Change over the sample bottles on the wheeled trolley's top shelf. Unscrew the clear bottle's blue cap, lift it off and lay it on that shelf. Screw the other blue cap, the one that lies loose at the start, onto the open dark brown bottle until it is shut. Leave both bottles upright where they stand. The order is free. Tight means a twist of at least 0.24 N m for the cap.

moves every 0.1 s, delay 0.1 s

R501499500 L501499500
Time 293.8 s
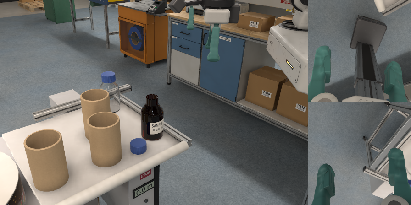C528 R531558505500600500489500401072e598464498 L532550404500600500510500599072e602460404

R501501500 L501502500
R501508500e500508500 L501508500e500508500
R502516500e500517500 L502515500e501517500
R502523500e500523500 L502522500e500523500
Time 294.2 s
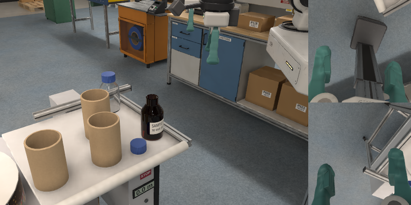C528 R531560505500600500489500401072e597465498 L532552404500600500510500599072e601461404

R501526500e497524501 L501527500e497523500
R501526500e497523501 L501526500e497523500
R501522500e499522500 L501522500e499522500
R501520500e500522500 L502520500e500522500
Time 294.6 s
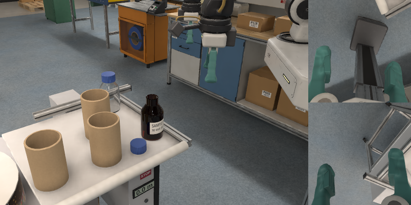C528 R531571505500600500489500401072e597475498 L532563404500600500510500599072e601471404

R502519500e500521500 L502520500e500522500
R502520500e500521500 L502520499e500521500
R501519499e500521500 L501519500e500521500
R501515500e502520499 L501515500e502521500
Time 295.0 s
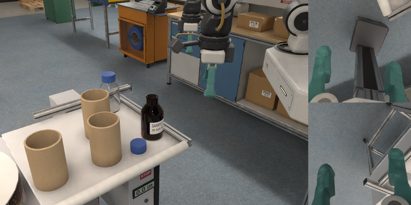C528 R531580505500600500489500401072e597484498 L532572404500600500510500599072e601480404

R501508500e503514499 L501508500e503515500
hold
hold
hold
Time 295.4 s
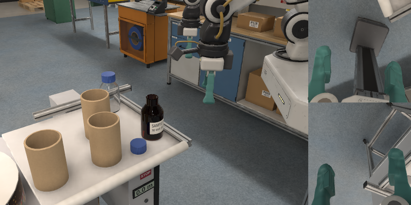C528 R531583505500600500489500401072e598489498 L532575404500600500510500599072e602486404

hold
hold
R499503495497506502500 L501500501500502501500
R496506489493513505500 L502501503500503501500
R494509483488519507500 L503501505501505501500
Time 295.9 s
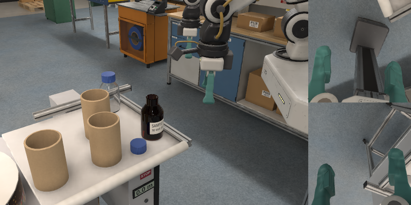C528 R531583504499600498486498401072e597489498 L532575404500600500511500599072e602486404

R492511480485523507500 L503501507501506502500
R491512478482525506500 L503501508501507503500
R490512477481526506500 L503501509502508503496
R490512477480526505500 L503501509502509502500
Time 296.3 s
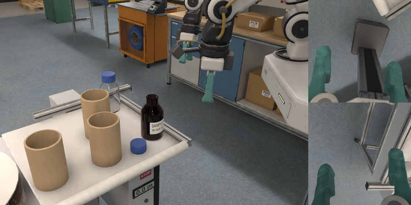C528 R527588496488597481458477412072e596490499 L533575407497600501519499598072e603486404

R491512477479525503500 L503501509501509502500
R491511478478524502500 L503502510501509503500
R491511478477523501500 L503502510501509503500
R491511478476523499500 L504501509502509503500
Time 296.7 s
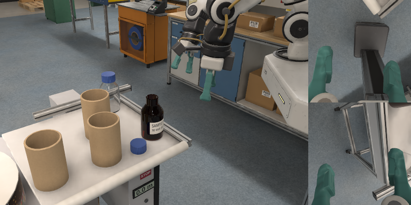C528 R523593487473588461432454443072e592492502 L533576411494600504532498595068e605485405

R491511478475522498500 L503501509502509503496
R491511477474520497500 L503502510501509503500
R491511477473519496500 L503502510501508503500
R491510478473518495500 L503501509501508503500
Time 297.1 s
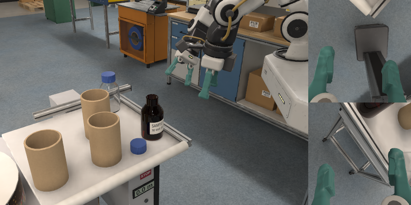C528 R519598479462575445420444479072e586498511 L534577414491599507543498590064e606485405

R491509478472517494500 L503501508501508503500
R491509478472515494500 L503501506500506503500
R491510477471514493500 L503500505500505502500
R490511477470512492500 L503500504501504501500
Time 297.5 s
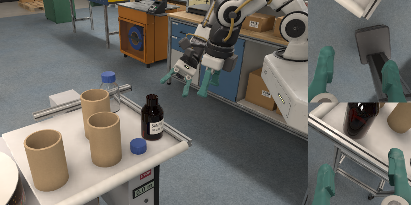C528 R515603469451552430415454525072e577509521 L535578418487599509553500585064e608485405

R490510476470510491500e481548523 L502500503501503501500
R489510475471509491500e487559529 L501500501500502501500
R487509474473507491500e490560524
R487507477479505494500e492551513
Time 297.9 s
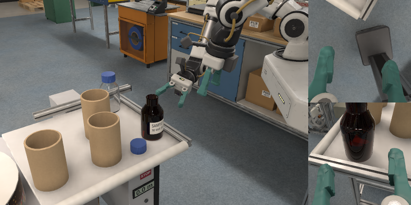C528 R511607460446530422416478549072e569528530 L535578420486599510557500582064e609485405

R489505480486503496500e494540506
R494503487e498524504
hold
R501499499
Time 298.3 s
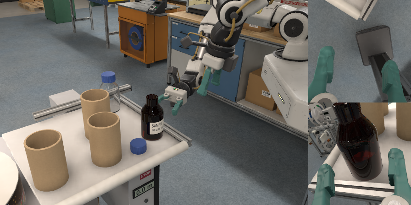C528 R505611451443514419418500558072e567545534 L535578420486598510558500582064e609485405

hold
hold
L501500500
hold
R501498499
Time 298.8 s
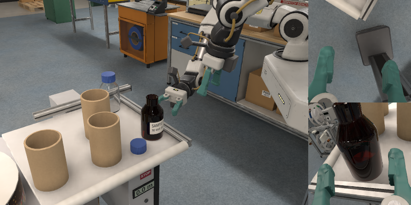C528 R505611450443514419418500558072e567545534 L535578420486599510557500582064e609485405

hold
hold
hold
R497500494
R493500489
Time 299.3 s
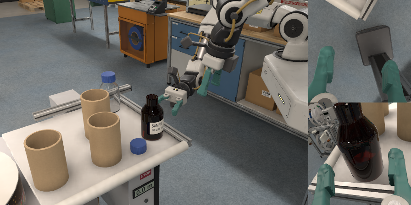C528 R505610450443514419418500558072e567545534 L535578420486599510557500582064e609485405

R491501486
R491501485
R491502485
R491502485
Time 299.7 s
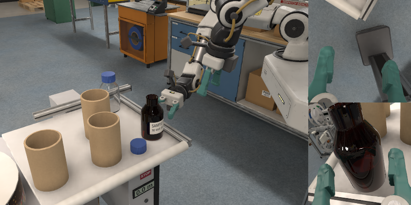C528 R502611445443514419418500558072e564547531 L535578420486599510557500582064e609485405

R492501487
R494500489
R497500494
hold
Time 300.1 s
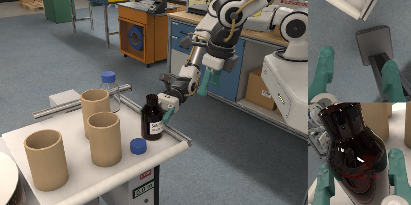C528 R498612439443514419418500558072e561550526 L535578420486598510557500582064e609485405

hold
R501499501499500500483
hold
R501499500500500500500
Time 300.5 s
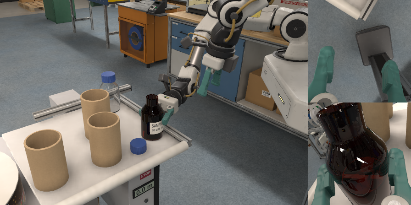C528 R497612439443514419418500558072e561550526 L535578420486598510557500582064e609485405

hold
hold
hold
hold
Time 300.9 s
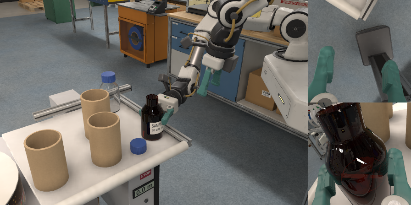C528 R497612439443514419418500558069e561550526 L535578420486599510557500582064e609485405

hold
R501489500 L491507500501497502497
R503479501 L480515501502493504500
R513474504 L470523501503489505500
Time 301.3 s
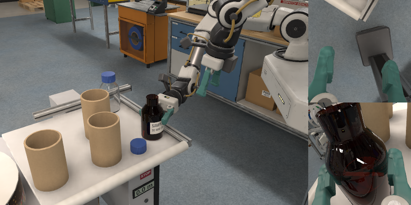C528 R498612439443514419418500558069e561549526 L535579420485598510557500582064e607485405

R525477509 L463527501504487506500
R536486514 L459531501504485508500
R542494516 L458532501504484509500
R545500518 L457532501503485509500
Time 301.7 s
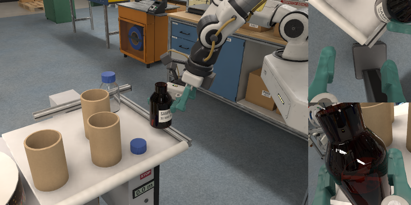C528 R506603443443515419419500558069e567541532 L519591420475596511541500591061e590489406

R545501519e522498523 L458531501503485509500
R543501519499501500500e525504525 L461532501502487508500
R540501518e526505524 L465531501502489507500
R533501515e524507520 L475527501501492506500
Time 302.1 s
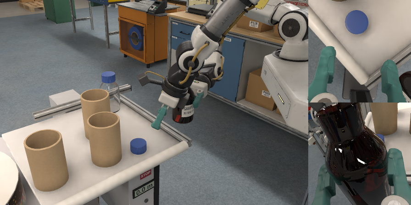C528 R524604451442515420419500559069e576539542 L501604420463593508521500598061e572498410

R525501510e521508517 L485521501
R515500505500500501500e513508510 L493512500
R507499501
hold
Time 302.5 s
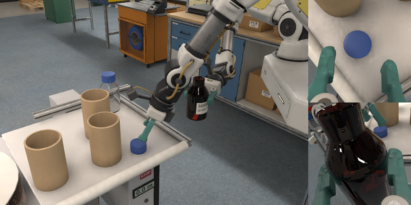C528 R534604456441514420419500559069e584541549 L493614421458591506514500599061e564505412

hold
L501499500
L500502500
L498507499
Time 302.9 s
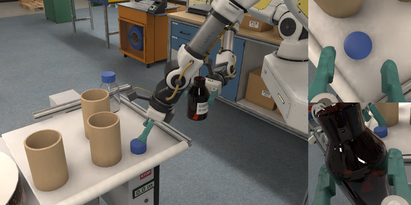C528 R534604456441514420419500559069e584541549 L493614421458591506514500599061e563505412

L496512499
L494514499
L494515500
L494514501
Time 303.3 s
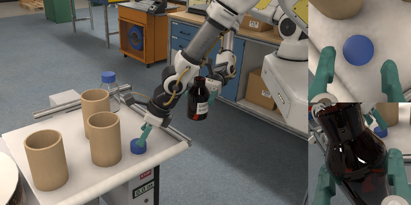C528 R534604456441514420419500559069e584541549 L491618421458591506514500599061e560509412

L495513501
L496511500
L498507500
L499503500
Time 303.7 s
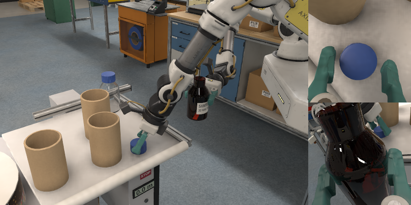C528 R534604456441514420419500559069e584541549 L488624421458591506514500599061e556514412

hold
hold
L502498499500500500474
hold
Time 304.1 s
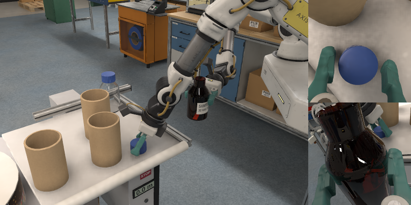C528 R534604456441514420419500559069e584541549 L488625421458591506514500599061e555515412

hold
hold
hold
hold
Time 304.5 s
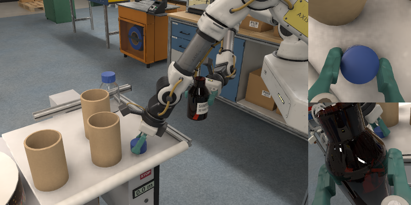C528 R534604456441514420419500559069e584541549 L488625421458591506514500599045e556514412

hold
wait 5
L503487500
L506475502500501500500
L513465508500503500500
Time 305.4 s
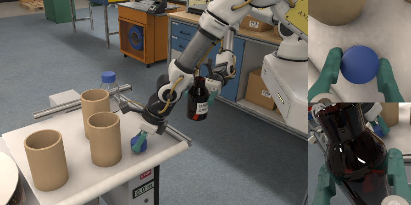C528 R534604456441514420419500559069e584541549 L488622421458591506514500599044e556513412

L520462514500505500500
L527463520500507500500
L532467524500509500500
L534469525500510500500
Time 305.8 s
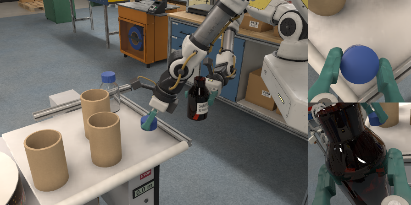C528 R534604456441514420419500559069e584541549 L495609427458590509521500598044e567502414

L534470525500510499500
L535470526500510499500
L535470526500510499500
L536470526500510500500
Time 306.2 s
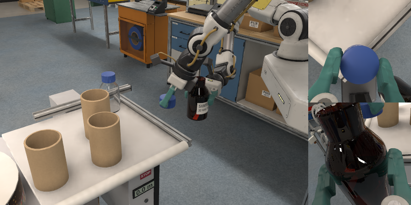C528 R534604456441514420419500559069e584541549 L509596437460590514534500594044e582492414

L536470526500510500500
L535470526500510499500
L535471526500510499500
L533480524500510499500
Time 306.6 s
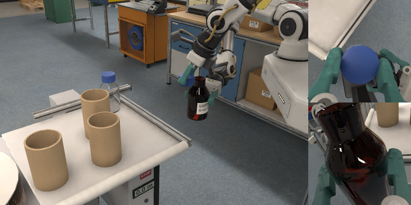C528 R534604456441514420419500559069e584541549 L525582450463590520548500588044e597487411

L530489522500509500500
L520501514500506500500
L510508507
L504508502
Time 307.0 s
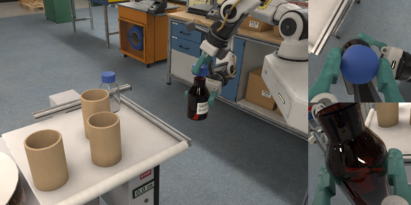C528 R534604456441514420419500559069e584541549 L534580457465590524557501582044e604486409

hold
hold
R502498499
hold
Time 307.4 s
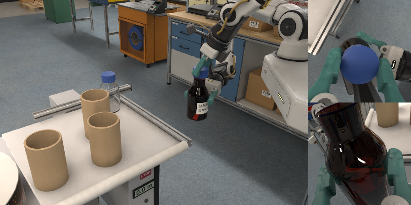C528 R534604456441514420419500559069e584541549 L534581458465591524557500582044e603486410

L501501499
L500503499
L500504498
L501503498
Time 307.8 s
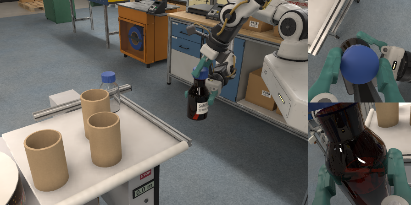C528 R534604456441514420419500559069e584541549 L534582458465591524557500582044e603486410

L501502499
L501501499
L501501499
L501501499
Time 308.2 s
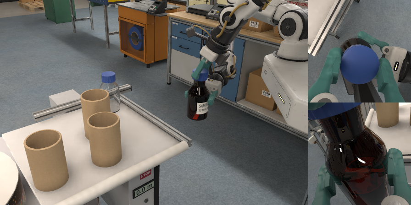C528 R534604456441514420419500559069e584541549 L534583458465591524557500582044e602486410

hold
L502501499
L502502499
L501503499
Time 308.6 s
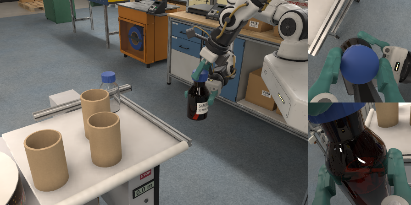C528 R534604456441514420419500559069e584541549 L534584458465591524557500582044e601486411

L501503500
L501504500
L501504499
L501504499
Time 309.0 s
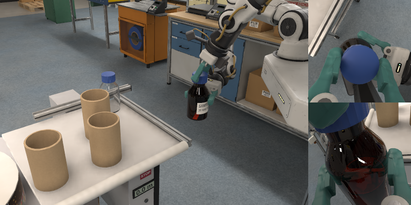C528 R534604456441514420419500559069e584541549 L534586458465591524557500582044e600486411

L502503499
hold
hold
L501500499
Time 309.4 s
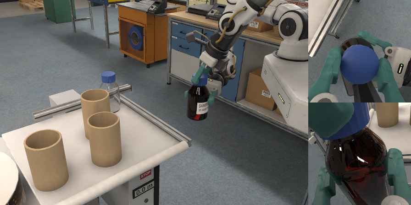C528 R534604457441514420419500559069e584541549 L534587458465590524557500582044e599486412

hold
hold
L501500499500500500518
hold
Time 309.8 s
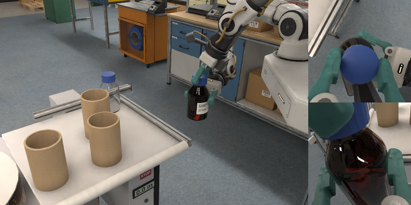C528 R534604456441514420419500559069e584541549 L534587458465590524557500582044e599487412

hold
hold
hold
L501499499
L501499499499500499500
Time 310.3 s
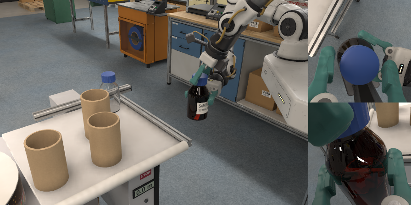C528 R534604456441514420419500559069e584541549 L534588458465591524557500582062e599487412

L502500499495500493500
L502502499491500487500
L502502499489500484500
L501502499488500484500
